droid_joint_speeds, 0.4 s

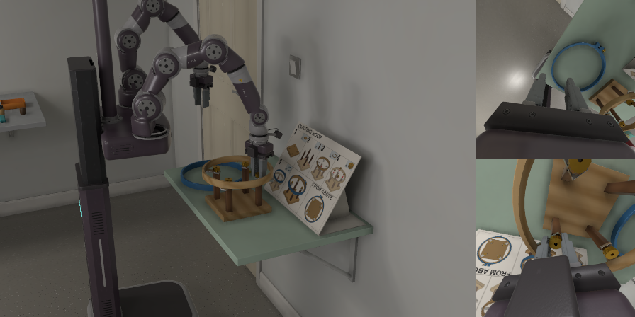R joints 18 27 35 92 0 26 132, 422 -305 146, 0 0 -100, -50 87 0, 25. L joints 1 -4 30 117 1 38 -152, 341 190 281, -1 -1 -100, 48 -87 0, 39. Torso joints 789. Base. Camera -228 -2114 972, 28 89 -37, 95 -30 -1

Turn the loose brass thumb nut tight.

[0.00, 0.00, 0.00, 0.00, 0.00, 0.00, 0.03, 1.00, 0.00, 0.00, 0.00, 0.00, 0.00, 0.00, 0.00, 0.58, 0.000, 0.000, 0.000, 0.000]
